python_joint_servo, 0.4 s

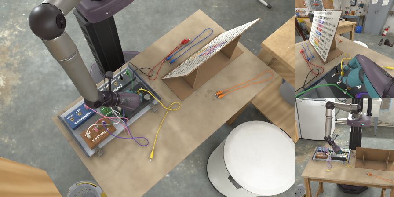R joints 53 75 14 91 44 49 -104, 419 -112 73, -29 51 -81, 86 51 2, 2, tips 15 34 125, 16 56 126, 7 45 63, -10 43 56, -22 42 51. Torso joints 862. Base. Camera 845 -332 1149, -33 21 -92, 63 77 -5
arm.servo_j([0.920, 1.301, 0.247, 1.582, 0.767, 0.849, -1.811])
arm.gripper.move(0.002)
arm.move_thumb(0.015, 0.034, 0.125)
arm.move_index(0.016, 0.056, 0.126)
arm.move_middle(0.007, 0.045, 0.063)
arm.move_ring(-0.010, 0.043, 0.056)
arm.move_little(-0.022, 0.042, 0.051)
torso.move(0.862)
base.move(0.000, 0.000, 0.000)

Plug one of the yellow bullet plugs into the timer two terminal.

arm.servo_j([0.919, 1.307, 0.248, 1.579, 0.767, 0.846, -1.813])
arm.gripper.move(0.000)
arm.move_thumb(0.016, 0.045, 0.122)
arm.move_index(0.018, 0.044, 0.123)
arm.move_middle(0.007, 0.045, 0.062)
arm.move_ring(-0.010, 0.044, 0.055)
arm.move_little(-0.021, 0.042, 0.052)
